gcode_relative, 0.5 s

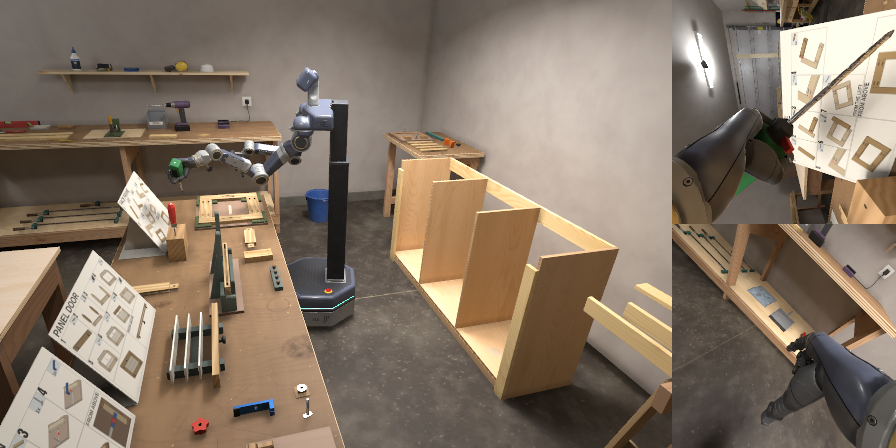R 540 -365 40, 10 -2 -100, 53 -84 7, 72, tips 15 -12 123, 15 105 124, 6 43 74, -10 40 66, -21 39 60. L 657 505 274, 28 77 -58, -96 19 -21, 0, tips 17 -37 119, 21 -50 122, 5 -43 120, -12 -46 120, -30 -55 110. Base. Camera -57 2323 924, -2 -91 -42, -100 1 3

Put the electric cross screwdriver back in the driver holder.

T1 G91 G1 X0.0 Y0.0 Z0.0 A0.0 B0.0 C0.0 S71.9
T2 G91 G1 X-28.0 Y82.4 Z42.9 A16.9 B6.1 C8.8 S0.0
